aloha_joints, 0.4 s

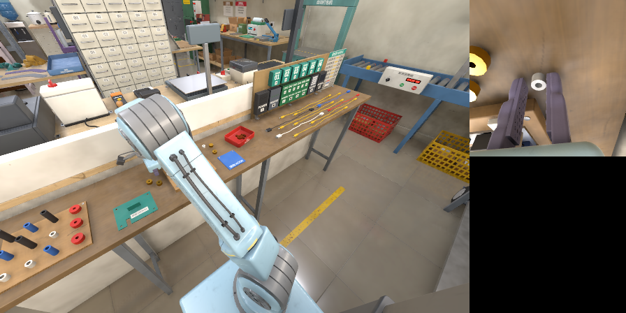R joints -22 37 -16 89 -7 65 75, 606 111 16, 0 -1 -100, 100 1 0, 21. Torso joints 367. Base. Camera 7 135 541, 60 -44 -67, -59 -81 0
[-0.381, 0.648, -0.276, 1.552, -0.120, 1.139, 1.300, 0.29, 0.367, 0.000, 0.000, 0.000]

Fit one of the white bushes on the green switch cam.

[-0.381, 0.649, -0.276, 1.558, -0.116, 1.129, 1.302, 0.29, 0.367, 0.000, 0.000, 0.001]
